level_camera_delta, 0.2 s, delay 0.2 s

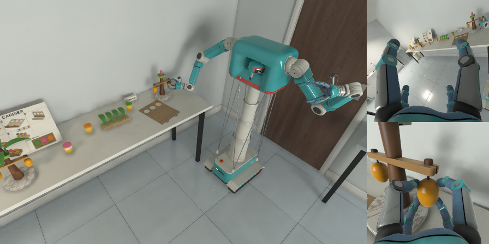R -113 1062 1859, -94 4 34, 29 63 72, 43, tips 0 -29 123, 30 0 123, 0 28 123, -27 0 123. L 740 642 1060, -99 14 8, 6 -21 98, 126, tips 0 73 123, 73 0 123, 0 -73 123, -73 0 123. Base. Camera 1163, 1 64 77, 100 -2 0

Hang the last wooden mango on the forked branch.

R500500500500500500488t500502500i496499499m501497499r503499499 B500500500
